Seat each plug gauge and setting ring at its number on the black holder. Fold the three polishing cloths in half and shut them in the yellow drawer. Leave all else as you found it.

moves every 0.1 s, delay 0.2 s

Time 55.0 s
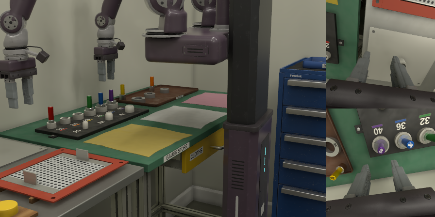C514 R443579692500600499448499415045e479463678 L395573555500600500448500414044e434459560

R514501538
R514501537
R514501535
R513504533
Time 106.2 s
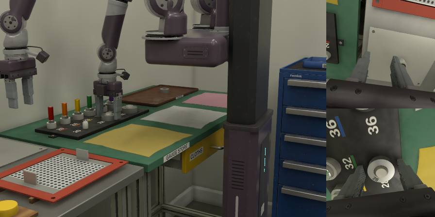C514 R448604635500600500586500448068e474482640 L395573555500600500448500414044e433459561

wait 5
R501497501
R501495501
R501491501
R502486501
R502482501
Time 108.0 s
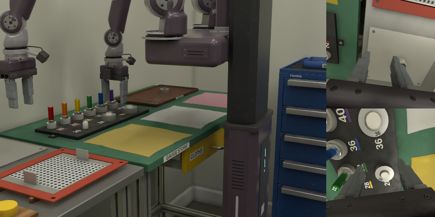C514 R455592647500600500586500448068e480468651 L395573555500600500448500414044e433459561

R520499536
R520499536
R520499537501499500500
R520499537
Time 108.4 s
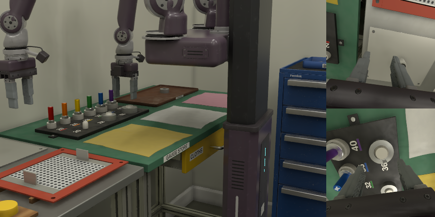C514 R463591663500600499586500448068e483466662 L395573555500600500448500414044e433459560

R520499537
R518499538
R517499539
R515500539
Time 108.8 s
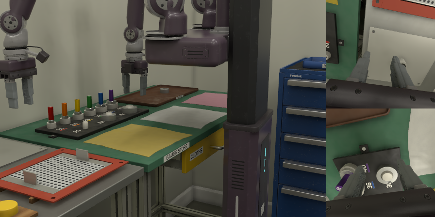C514 R472591678500600500586500449068e487465675 L395573555500600500448500414044e433459560

R514501539501500500497
R513500540
R512500541
R512500540
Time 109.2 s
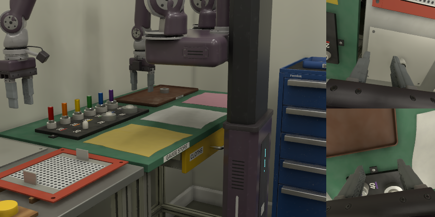C514 R478591695500600500586500449065e492466687 L395573555500600500448500414044e433459560

R513500540
R513500540
R513500540
R513500540
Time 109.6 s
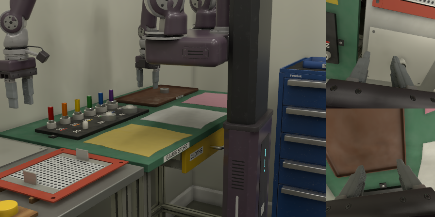C514 R483591712500600499586500449065e499467698 L395573555500600500448500414044e433459560

R512500540
R512500540
R512500540
R512500539
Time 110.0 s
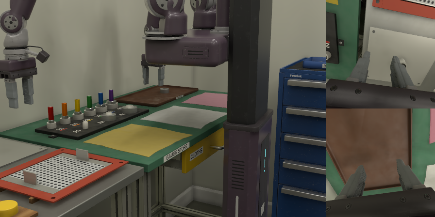C514 R488592729499600500586500449065e505470707 L395573555500600500448500414044e433459560

R512501538
R512500536
R511500535
R510500532
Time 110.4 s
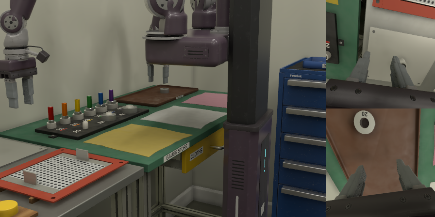C514 R494592747500600499586500449065e510475715 L395573555500600500448500414044e433459560

R509501529
R508505524
R506509518
R504511511
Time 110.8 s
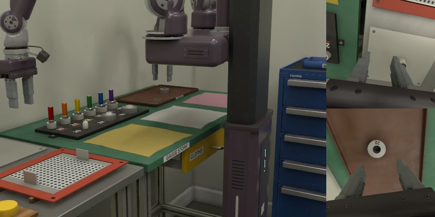C514 R498593759500600500586500449065e513481720 L395573555500600500448500414044e433459560

R502511505
R501509501
R501505499
R501501499
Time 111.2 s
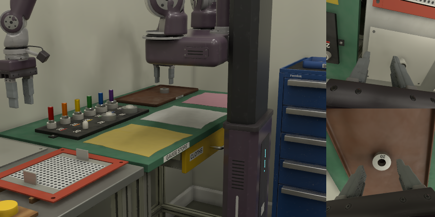C514 R499599763500600500586500449065e514486723 L395573555500600500448500414044e433459560

R501500499
hold
hold
hold
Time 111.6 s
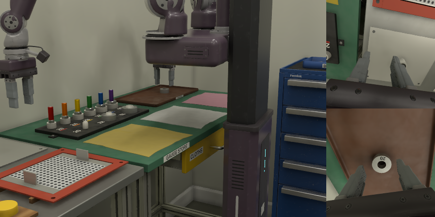C514 R499599763500600500586500449065e514487723 L395573555500600500448500414044e433459560

hold
R500499499
hold
R500499499
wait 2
R501501498
R502504498
R502507498
R502508499
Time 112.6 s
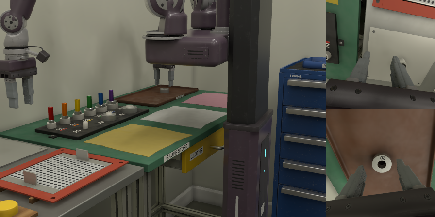C514 R499600763500600500586500449065e514487723 L395573555500600500448500414044e433459560

R502509500500501500500
R501509499
R501507499
R500505500
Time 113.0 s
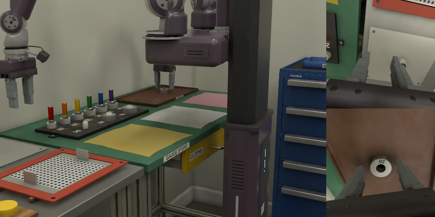C514 R499605763500600500586500448065e514491723 L395573555500600500448500414044e433459560

hold
R501500499
R501499499500500500460
R501499499500500500460
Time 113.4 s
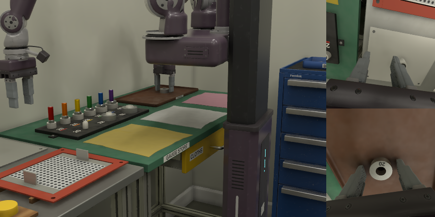C514 R499606763500600500586500448063e513493724 L395573555500600500448500414044e433459560

R500499500500500500460
R500499500500500500490
R501499499500500500490
R501499499500500500490
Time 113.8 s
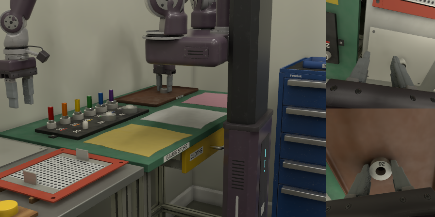C514 R499606763500600500586500448043e513493724 L395573555500600500448500414044e433459560

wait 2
R501497499
R501494499
R500489500
R500485499
R501480499
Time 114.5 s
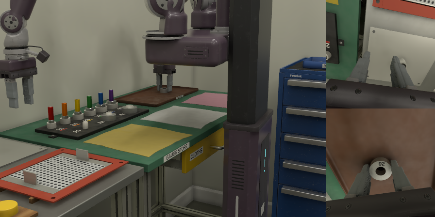C514 R499605763500600500586500448043e513491723 L395573555500600500448500414044e433459560

R500477497
R498476491
R496479483
R493486474
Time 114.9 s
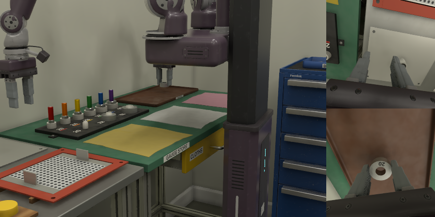C514 R499597762500600500586500448043e514482721 L395573555500600500448500414044e433459560

R491494466
R489497462
R488498460
R488499458
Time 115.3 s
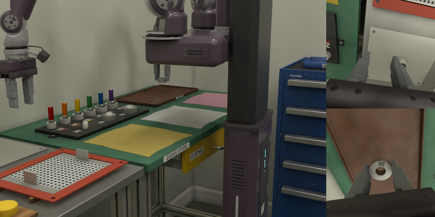C514 R495592750500600500586500448043e510474715 L395573555500600500448500414044e433459560

R488499457
R488498457
R488498457e488493477 Le499501500
R488499456
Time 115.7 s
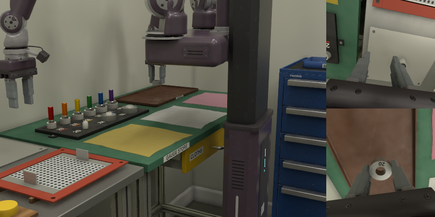C514 R489592732500600500586500448043e504470706 L395573555500600500448500414044e433459560

R488499457
R488499456
R488499457
R487498456
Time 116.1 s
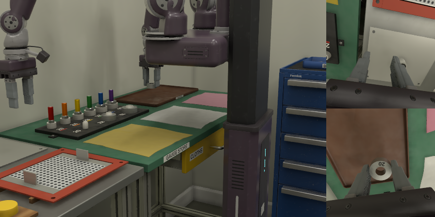C514 R483591711500600500586500448043e498467696 L395573555500600500448500414044e433459560

R487498457
R488499456
R487499457
R486499457
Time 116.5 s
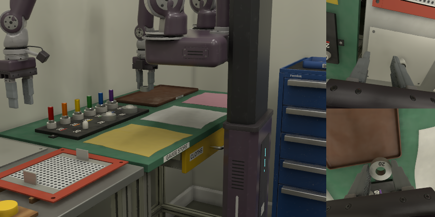C514 R477591692501600501586500448043e491465683 L395573555500600500448500414044e433459560

R485499458
R482499459
R479500459
R479500460
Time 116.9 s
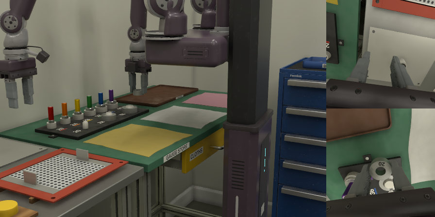C514 R471591676501600501586500448043e485465669 L395573555500600500448500414044e433459560

R479499460
R479499460
R479500460
R478499461
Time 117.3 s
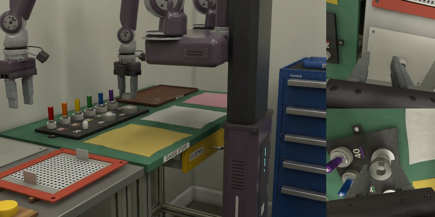C514 R460591656501600501586500448043e481467656 L395573555500600500448500414044e433459560

R478499460
R479499461
R479499461
R479499462
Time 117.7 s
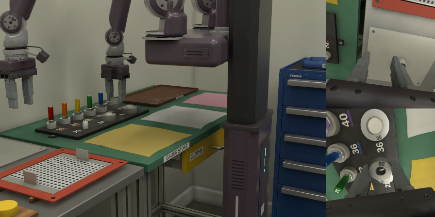C514 R452591642501600501586500448043e478470644 L395573555500600500448500414044e433459560

R480499463
R481499465
R482499466
R483499469499499501500
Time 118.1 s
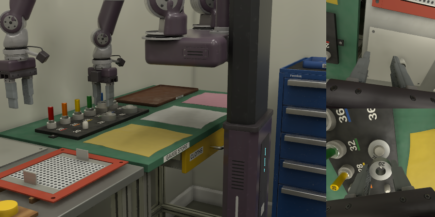C514 R443591625501600501586500448043e476474634 L395573555500600500448500414044e433458561

R485499472
R487500476
R489502480
R493506486
